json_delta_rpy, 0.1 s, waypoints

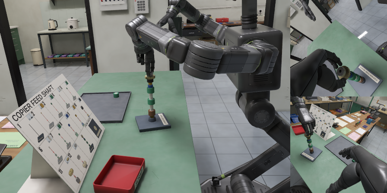R 376 -193 337, -16 39 -91, 92 39 0, 96, tips 15 -12 123, 21 106 124, 4 106 125, -13 107 122, -28 104 102. L 453 130 246, 0 -1 -100, 8 100 -1, 35, tips 15 -22 124, 24 -72 125, 6 -72 125, -10 -40 66, -22 -39 59. Base. Camera 364 1199 540, 10 -93 -35, -99 -8 -6

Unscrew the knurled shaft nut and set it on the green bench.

{"right": {"position": {"x": -0.1, "y": 0.0, "z": 0.0}}, "left": {"position": {"x": 0.1, "y": 0.5, "z": -0.3}, "rotation": {"roll": 0.0, "pitch": 0.1, "yaw": -2.5}, "thumb": {"thumb_x": 0.1, "thumb_y": 0.2, "thumb_z": 0.0}, "index": {"index_x": 0.0, "index_y": 0.3, "index_z": 0.0}, "middle": {"middle_x": 0.0, "middle_y": -0.1, "middle_z": 0.0}, "ring": {"ring_x": 0.0, "ring_y": 0.1, "ring_z": -0.3}, "little": {"little_x": 0.2, "little_y": 0.1, "little_z": -0.6}}, "base": {"forward": 0.4, "left": -0.7, "turn_left": 0.0}}
